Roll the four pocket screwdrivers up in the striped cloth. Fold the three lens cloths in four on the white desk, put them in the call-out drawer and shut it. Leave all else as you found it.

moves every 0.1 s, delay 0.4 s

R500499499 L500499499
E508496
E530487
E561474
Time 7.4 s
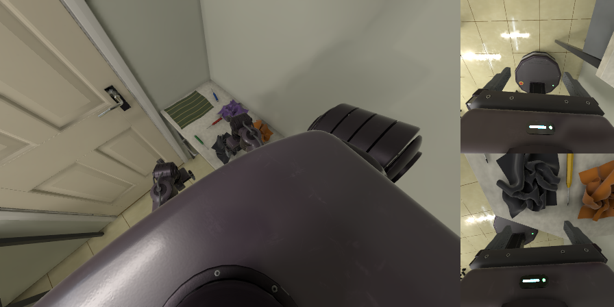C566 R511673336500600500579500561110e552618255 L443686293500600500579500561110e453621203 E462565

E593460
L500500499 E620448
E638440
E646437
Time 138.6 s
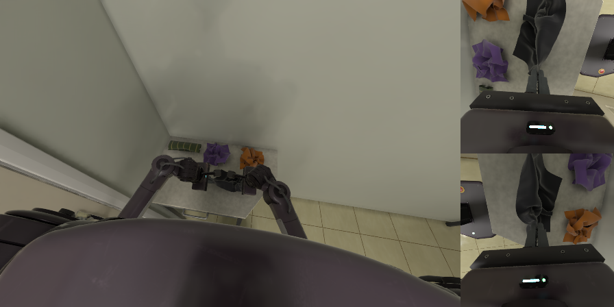C558 R514670318481595526509476597002e556623220 L477670322525594521490524404002e416617245 E509557

hold
R500499500
hold
hold
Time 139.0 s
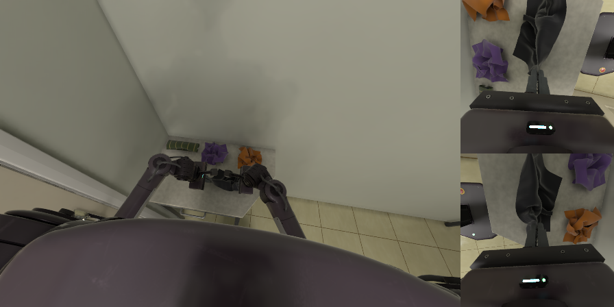C558 R511670319481595526510476597002e557623222 L474670323525594521490524403002e415617245 E509557

hold
hold
R501492504501502499500 L498491506502501502500
R502484510502503497500 L496484513503501503500
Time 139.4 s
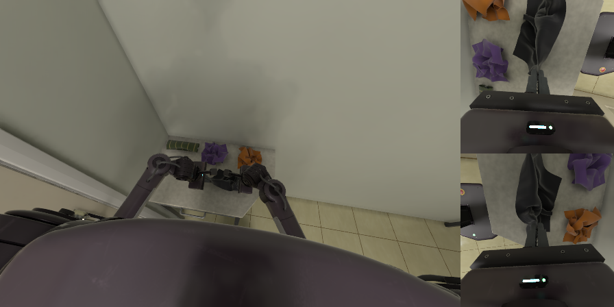C558 R511670319481595526510476597002e557623223 L474670323525594521490524403002e415617245 E509557

R503481512503503496500 L495481517504501503500e497498522
R502481512503503496500 L495481516504502503500e490494526
R502481511503504496500 L495481515503502503500e488491527
R502480512503504496500 L495481515504501503500e488489527
R501479514505503496500 L496479517505500503500e485486526
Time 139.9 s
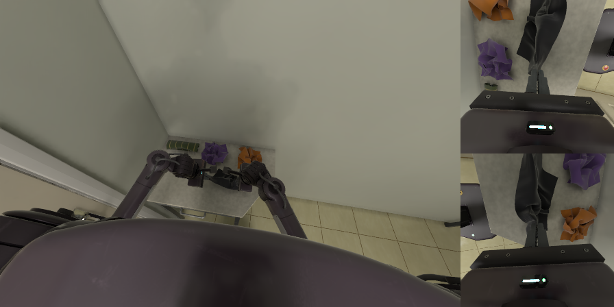C558 R512667322484595527512474596002e559623226 L473667326523594523489527404002e416617248 E509557

R500478517506502496500 L496477518507499503500e482483526
R500477519506501496500 L496476519507499502500e481481524
R500479518506501497500 L497479518507499501500e485480522
R500486510504500498500 L499486511e492488513
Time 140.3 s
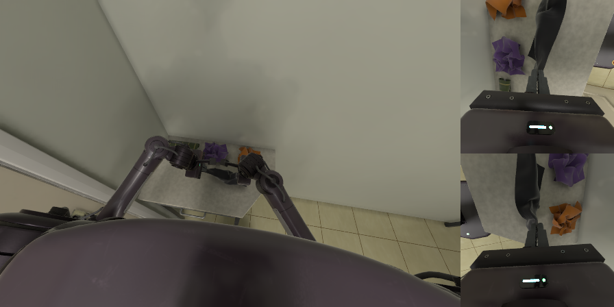C558 R512658327491594532515469594002e563623233 L471659333520594528486531406002e411613259 E509557

L500495502e498496505
L501498498501500500500
hold
hold
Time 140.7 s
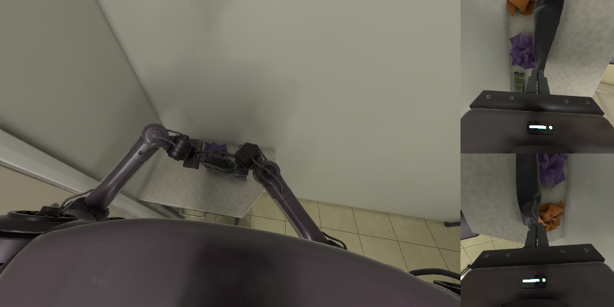C558 R512649335498591541515460590002e567621243 L469649342516591538486540410002e403605269 E509557

hold
hold
L501499500
hold
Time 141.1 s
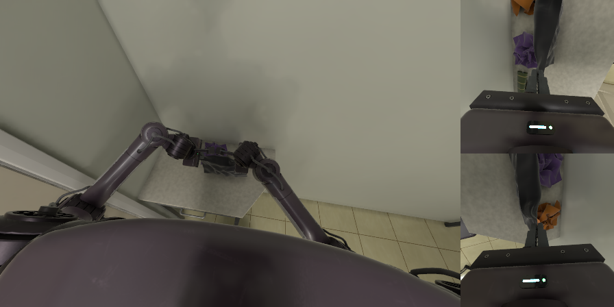C558 R512648336498591542515459590002e567621244 L469648343516591539486542410002e402604270 E509557

hold
hold
hold
hold
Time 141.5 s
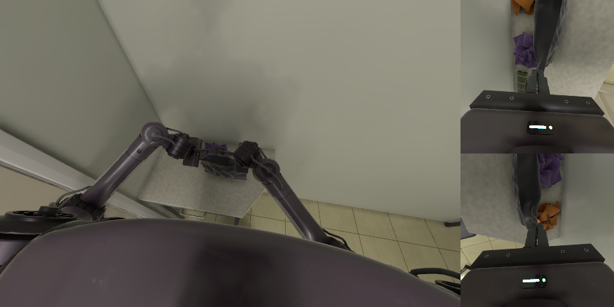C558 R512648336498591542515459590002e567621244 L469648343516591539486542410002e402604270 E509557

hold
hold
hold
hold
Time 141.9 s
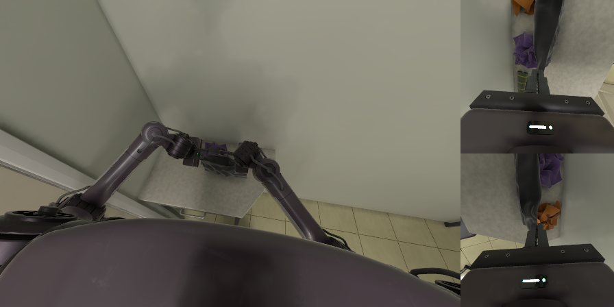C558 R512648336498591542515459590002e567621244 L469648343516591539486542410002e402604270 E509557

hold
hold
hold
hold
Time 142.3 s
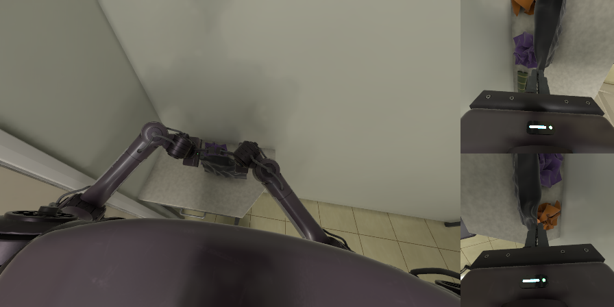C558 R512648336498591542515459590002e567621244 L469648343516591539486542410002e402604270 E509557

hold
hold
hold
hold
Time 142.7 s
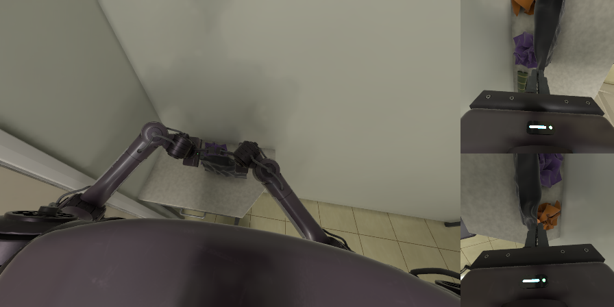C558 R512648336498591542515459590002e567621244 L469648343516591539486542410002e402604270 E509557

hold
hold
hold
hold
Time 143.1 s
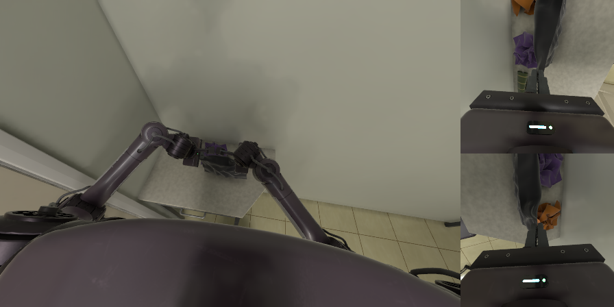C558 R512648336498591542515459590002e567621244 L469648343516591539486542410002e402604270 E509557

hold
hold
Le506504499
Le513511495
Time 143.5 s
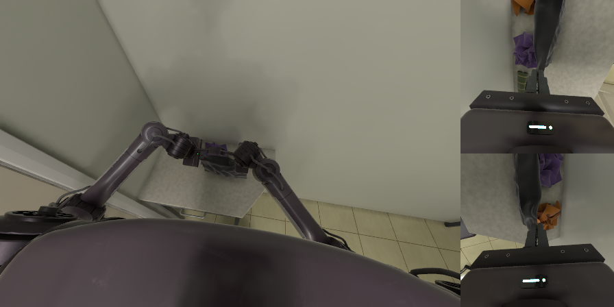C558 R512648336498591542515459590002e567621244 L469648343516591539486542410002e402604270 E509557

Le517514494
L501500498500500501500e513510496
hold
hold
hold
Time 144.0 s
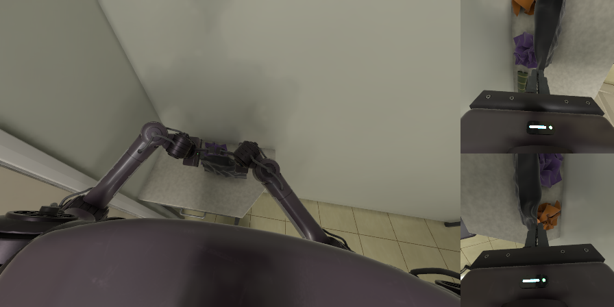C558 R512648336498591542515459590002e567621244 L469648343516591539486541410002e404606268 E509557

hold
hold
hold
R506503496500501499500 L501502497500500501500
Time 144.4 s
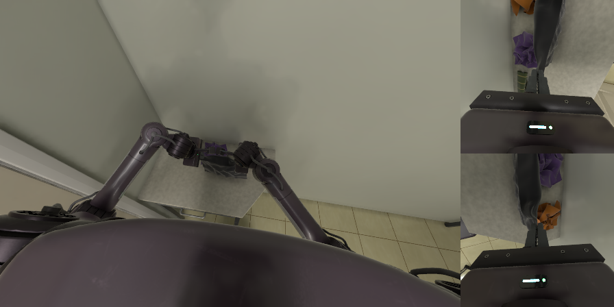C558 R512648336498591542515459590002e567621244 L469648343515591539486541410002e407609267 E509557

R510506493500502498500 L500506495501499503500e495496501
R512507492500502497500 L500507494501498503500e492494501
R512508491499501497500 L499507493501499503500e493495500
R506510489 L498510489500499502500e493497494
R501513486 L497513486499500501500
R500514484499501500500 L497513485
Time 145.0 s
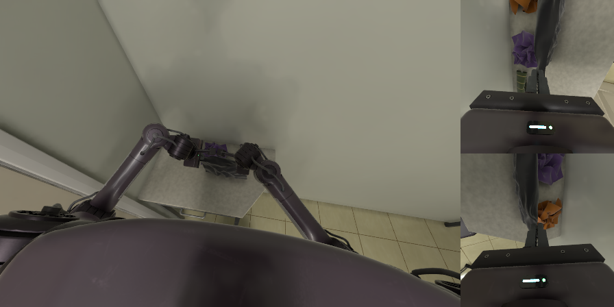C558 R514649335500591542515459590002e569620244 L469650342513591539486541410002e406608267 E509557

R500513485 L497513486499500500500
R500508491 L498508491
hold
R502500499
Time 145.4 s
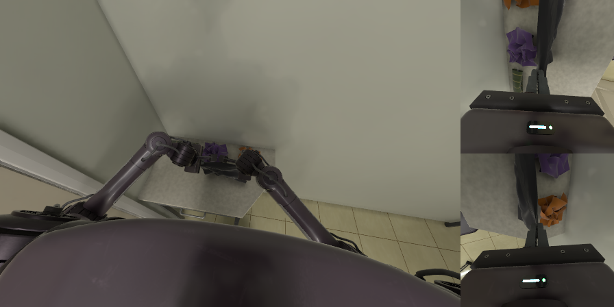C558 R516654330503591541515459590002e574620242 L468654338510591539485540410002e402607264 E509557

hold
L499499499
hold
hold
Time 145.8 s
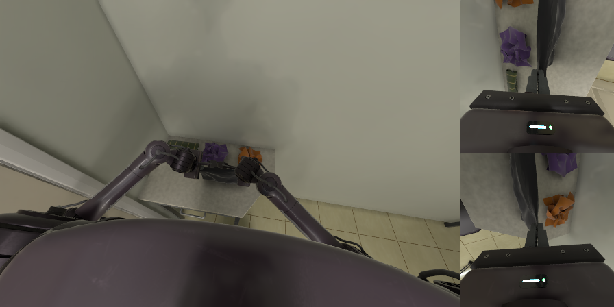C558 R516658327503592540515460590002e576620241 L467658335511592538486540409002e400606261 E509557

hold
hold
hold
hold
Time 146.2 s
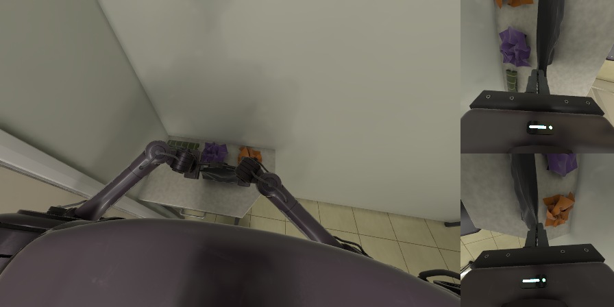C558 R516658327503592540515460591002e576620240 L467658334511592538486539409002e400605261 E509557

hold
L500499500e511510492
Le522520482
Le528523477
Le530521477
Le531518477
Le530514478
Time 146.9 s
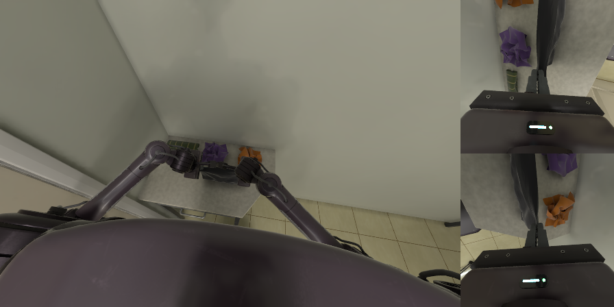C558 R516658327503592540515460591002e577620240 L467658335511592538485540409002e401607259 E509557

Le528511480
Le525509482
Le519506486
hold
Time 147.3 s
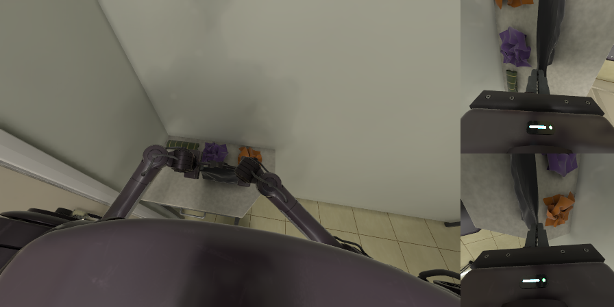C558 R516658327503592540515460591002e576620240 L467658335511592538485539409002e414616249 E509557

hold
L499498500
hold
hold
